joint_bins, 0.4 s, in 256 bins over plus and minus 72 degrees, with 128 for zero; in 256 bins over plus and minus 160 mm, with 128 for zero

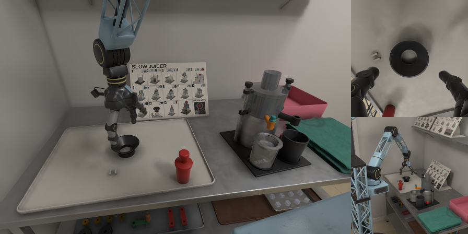R joints -32 43 -2 96 2 41 60, 663 361 120, -1 -1 -100, 86 -50 -1, 125, tips 0 -75 176, 30 124 157, 0 73 178, -30 124 157. Torso joints 581. Camera 83 333 500, 83 -24 -51, -28 -96 1

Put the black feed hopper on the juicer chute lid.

127 133 128 127 128 125 128 210 128 128 128 128 128 128 128 128 128 128 128 128 128
